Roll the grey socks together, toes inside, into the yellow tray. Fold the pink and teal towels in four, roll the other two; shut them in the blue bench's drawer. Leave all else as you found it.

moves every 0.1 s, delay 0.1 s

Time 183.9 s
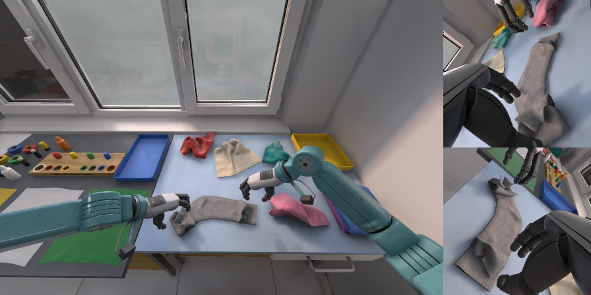C543 R528623320500600500402500521040t515519624i521574625m504575626e596591265 L462626305509599508425512435070t515496624i521411625m504411625e375565257 E500543

L502521502
L501521501
L500520500
L500517500
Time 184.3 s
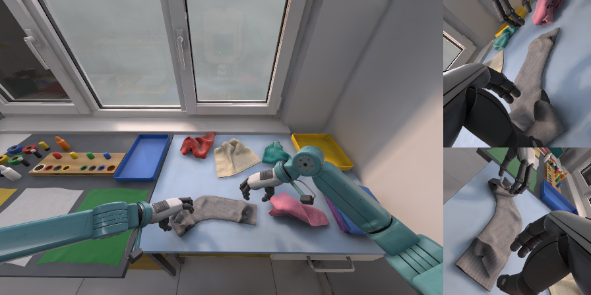C543 R528623320500600500402500521040t515519624i521574625m504575626e596591265 L463635307512599511426517435070t515496624i521411625m504411625e377570256 E500543

L500512500
L500506500
hold
hold
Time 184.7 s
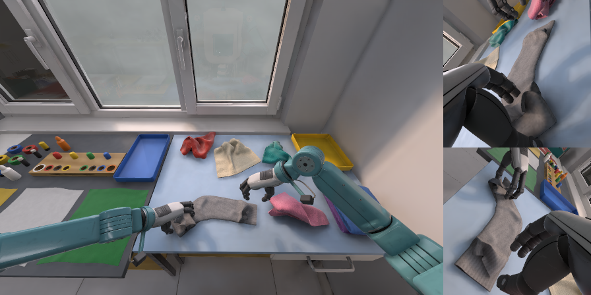C543 R528623320500600500402500521040t515519624i521574625m504575626e596591265 L463640307512599511426517435070t515496624i521411625m504411625e378573255 E500543

hold
L500501501500500499500t500494500i500506500m500506500
L500501501501500499500t500489500i500511500m500511500
Lt500488500i500512500m500512500
L501501501t500489500i500512500m500512500
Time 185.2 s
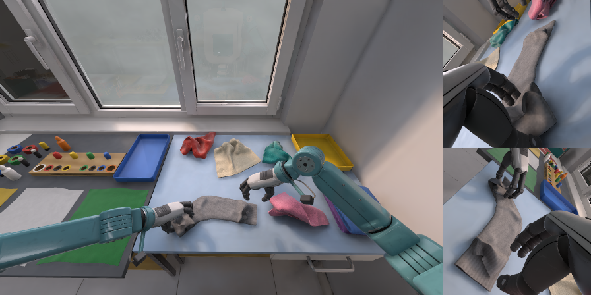C543 R528623320500600500402500521040t515519624i521574625m504575626e596591265 L463641307513598512426518435056t515490624i521419625m504419625e378573255 E500543

Lt500490500i500512500m500512500
L501500501500500499500t500490500i500505500m500507500
Lt500491500i500505500m500505500
L501500500t500499500m500502500
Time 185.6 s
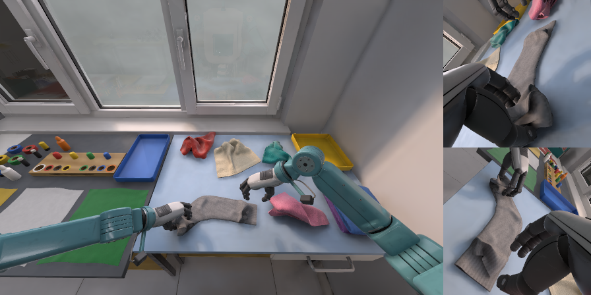C543 R528623320500600500402500521040t515519624i521574625m504575626e596591265 L464641307514598512426518435032t515477625i521430625m504431625e378573255 E500543

L501500500501500500500t500496499i500507499m500504499
Lt500500499i500501500m500501500
L501500501t500494499i500502499m500501499
L501500501500500499500t500499500i500499500m500500501
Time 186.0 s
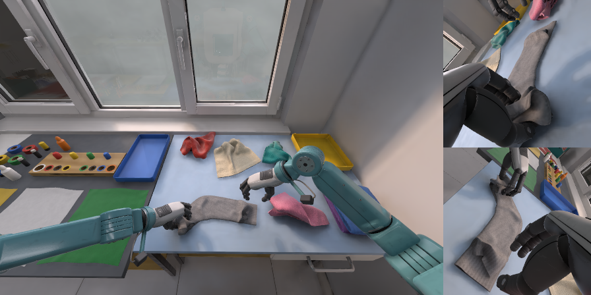C543 R528623320500600500402500521040t515519624i521574625m504575626e596591265 L464641308514598513426519436025t515474624i521434625m504434625e378573255 E500543

Lt500499500i500502500m500501500
Lt500495499i500505499m500503499
L501500500501500499500t500500501i500499501m500500499
L501501501t500501501i500497501m500499501
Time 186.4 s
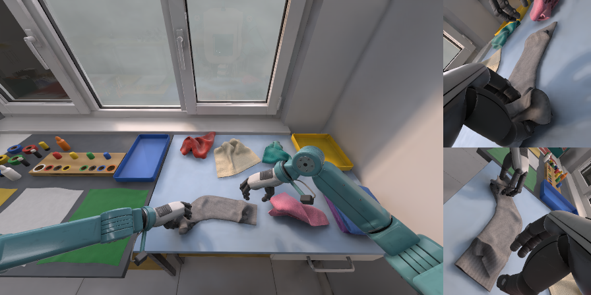C543 R528623320500600500402500521040t515519624i521574625m504575626e596591265 L464641308515598513426520436019t515471623i521437625m504435624e378573255 E500543

L501501501m500498501
Li500499500
hold
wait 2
L501499501498500502500
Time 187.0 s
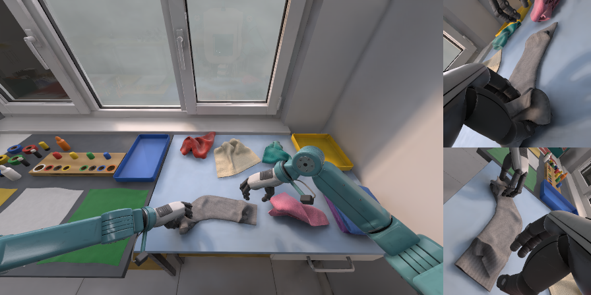C543 R528623320500600500402500521040t515519624i521574625m504575626e596591265 L465641308515598514426521436024t515473625i521434626m504433625e378574255 E500543

L502498502496500505500e504494513
L503497503494500508500
L503496503492500510500
L504495503490500511500
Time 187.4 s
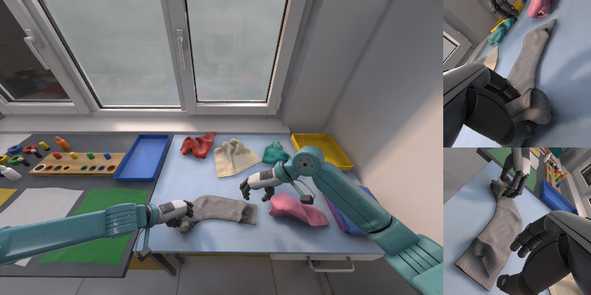C543 R528623320500600500402500521040t515519624i521574625m504575626e596591265 L465640309509599509425513435024t515473625i521434626m504433625e380572260 E500543

L503495503490500511500
L503495503490500511500
L504496503490500511500
L504496503491500511500
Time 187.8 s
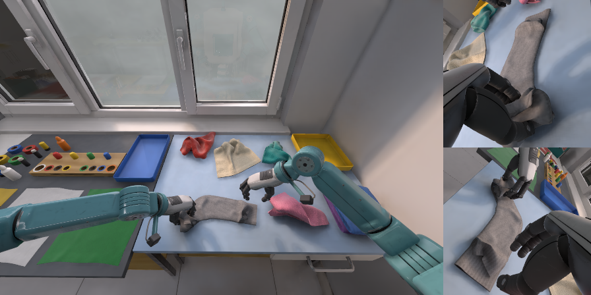C543 R528623320500600500402500521040t515519624i521574625m504575626e596591265 L466639309493600495425491435024t515473625i521434626m504433625e385570269 E500543

L504496503491500511500
L504497503490500511500
L505498504490500511500
L505499504491500511500
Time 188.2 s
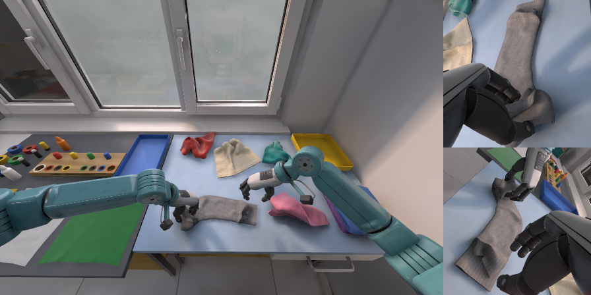C543 R528623320500600500402500521040t515519624i521574625m504575626e596591265 L467637310477595481428470437024t515473625i521434626m504433625e394569279 E500543

L505499505491500511500
L505499505491500511500e526494519
L505500505491500511500
L505501504491500511500
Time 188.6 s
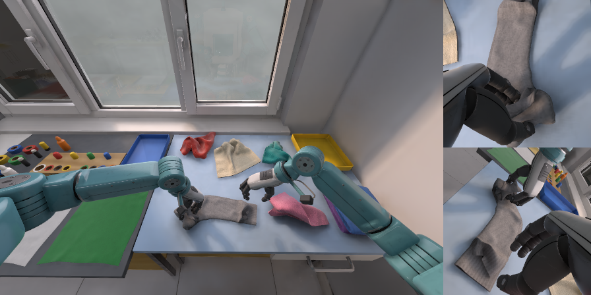C543 R528623320500600500402500521040t515519624i521574625m504575626e596591265 L468636312463587468434451443024t515473625i521434626m504433625e404567287 E500543

L506500504490500510500
L505500504490500511500
L505501504491500511500
L505501504491500511500
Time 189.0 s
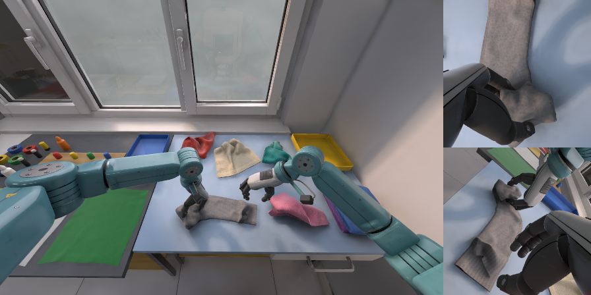C543 R528623320500600500402500521040t515519624i521574625m504575626e596591265 L470636313450575456444433451024t515473625i521434626m504433625e417566293 E500543

L505500504491500510500
L504500504493500509500
L503500503495500506500
L501500501497500503500
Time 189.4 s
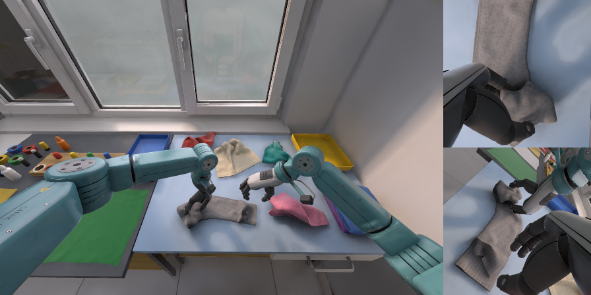C543 R528623320500600500402500521040t515519624i521574625m504575626e596591265 L471636314440560447455420460024t515473625i521434626m504433625e430566295 E500543

hold
hold
hold
hold
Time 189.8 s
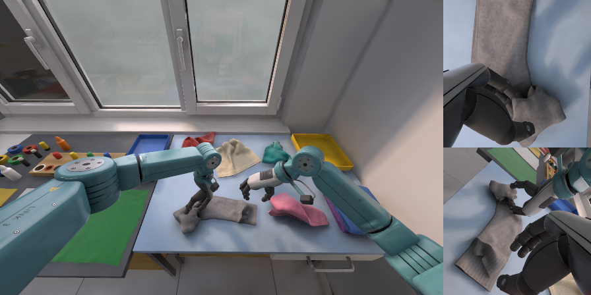C543 R528623320500600500402500521040t515519624i521574625m504575626e596591265 L471635314438557446457418463024t515473625i521434626m504433625e432567296 E500543

hold
hold
hold
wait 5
L503493503502500498500
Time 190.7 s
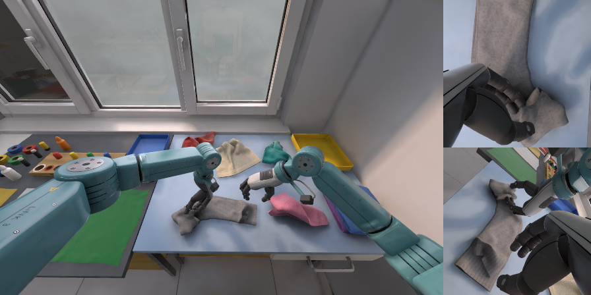C543 R528623320500600500402500521040t515519624i521574625m504575626e596591265 L471635314438557446457418463024t515473625i521434626m504433625e432567296 E500543

L506486505505500495500
L504483503508500491500
L499482499510500489500
L495482496511500487500
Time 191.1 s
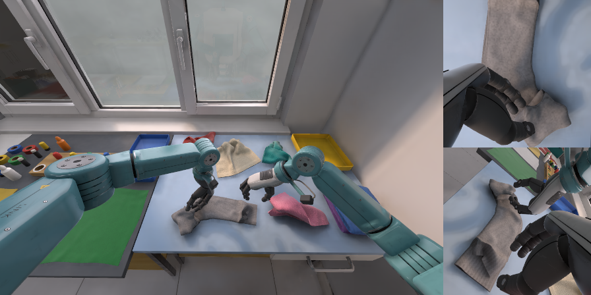C543 R528623320500600500402500521040t515519624i521574625m504575626e596591265 L473631316443565450451424457024t515473625i521434626m504433625e428564296 E500543

L495483496511500487500
L495484495511500487500e462492490
L494485495511500487500
L492487493511500487500
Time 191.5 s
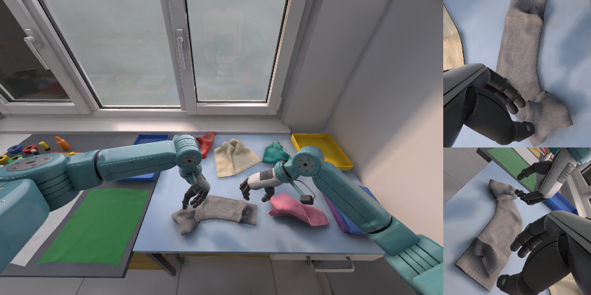C543 R528623320500600500402500521040t515519624i521574625m504575626e596591265 L472625315454580461440440447024t515473625i521434626m504433625e411561293 E500543

L490489491511500487500
L486493488511500487500
L483498486511500487500
L482500484511500487500
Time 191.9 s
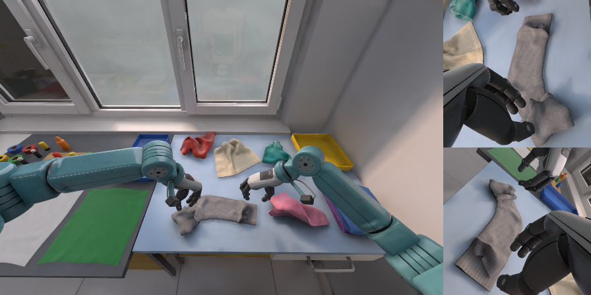C543 R528623320500600500402500521040t515519624i521574625m504575626e596591265 L468620311473594478429465438024t515473625i521434626m504433625e395560284 E500543

L482500484511500487500
L482500484511500487500
L482500484511500487500
L482500485511500486500
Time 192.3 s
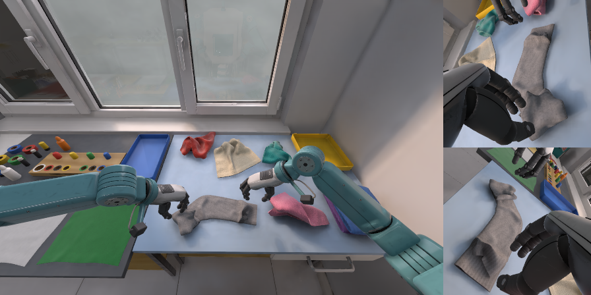C543 R528623320500600500402500521040t515519624i521574625m504575626e596591265 L462620306490599492425487435024t515473625i521434626m504433625e379561267 E500543

L482501485511500486500
L482501485511500487500
L482500485511500488500
L485500488509500490500
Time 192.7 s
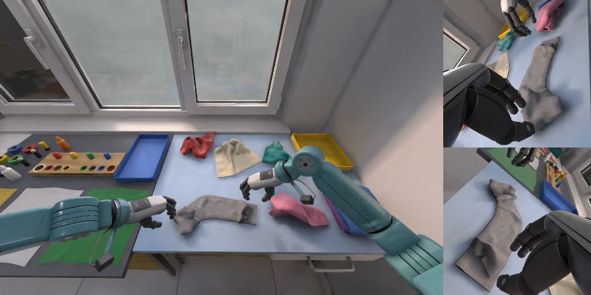C543 R528623320500600500402500521040t515519624i521574625m504575626e596591265 L454620300512599511426516435024t515473625i521434626m504433625e368556248 E500543

L490501490506500492500
L495501494
hold
hold
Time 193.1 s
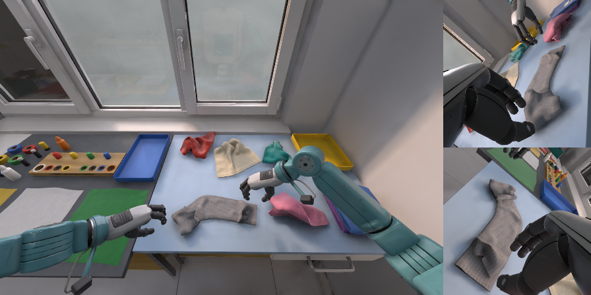C543 R528623320500600500402500521040t515519624i521574625m504575626e596591265 L450620296522595520428530437024t515473625i521434626m504433625e365552238 E500543

hold
Lt504498500i500495500
Lt528485497i502475500m500488503
Lt547467485i503453494m500457503
Lt545450468i505437477m500429488
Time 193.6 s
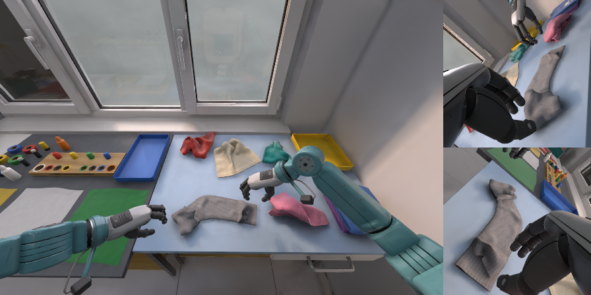C543 R528623320500600500402500521040t515519624i521574625m504575626e596591265 L450620296522595520429530437026t524470625i521426626m504431626e365552238 E500543

Lt520443457m500433476
Lt495453463i502475482m501461478
Lt491474478i501491492
Lt493490492i501493492m500492492
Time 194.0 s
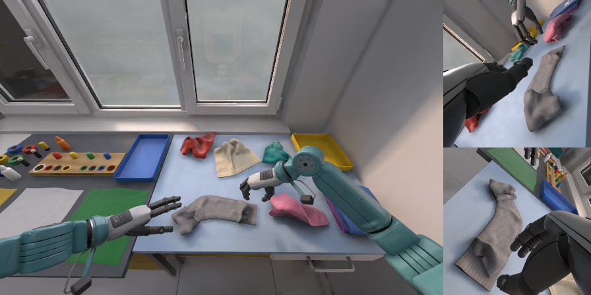C543 R528623320500600500402500521040t515519624i521574625m504575626e596591265 L450620296522595520429530437034t568408582i526364604m504354610e365552238 E500543

Lt493496499
L500503500501500499500
L499507499m500499499
L498512498501500498500
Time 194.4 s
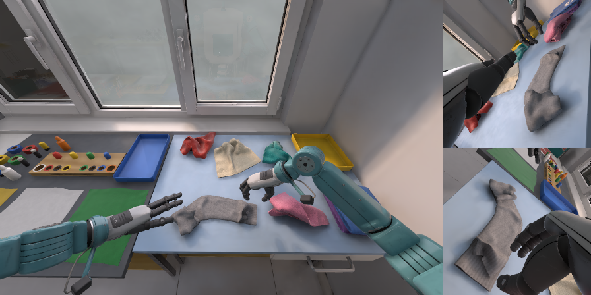C543 R528623320500600500402500521040t515519624i521574625m504575626e596591265 L450620296523595521429531437030t557397574i527357597m504347602e365552237 E500543

L497516498502500498500t501500500
L496520497503501497500
L496521497503500497500t499500500
L496521496502500497500t497499500
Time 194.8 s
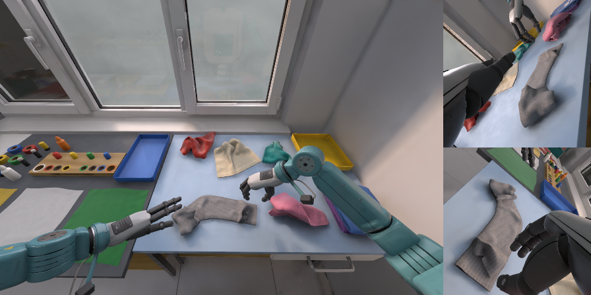C543 R528623320500600500402500521040t515519624i521574625m504575626e596591265 L449627295526594523429535438030t557397574i527357596m504346602e365556236 E500543

L497521496502500497500
L497521497503500498500t499499500
L496521497503500498500t501500500
L496521497502500498500
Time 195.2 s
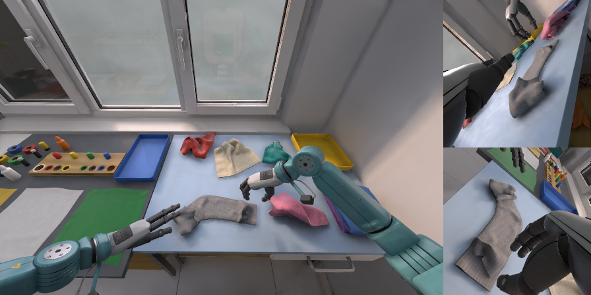C543 R528623320500600500402500521040t515519624i521574625m504575626e596591265 L448634294530592526431540440029t554396575i527357596m504346602e367564229 E500543

L498522498501500498500t499500500
L500522500501500499500t500500499
L501521501t501500500
L502518501t501500500
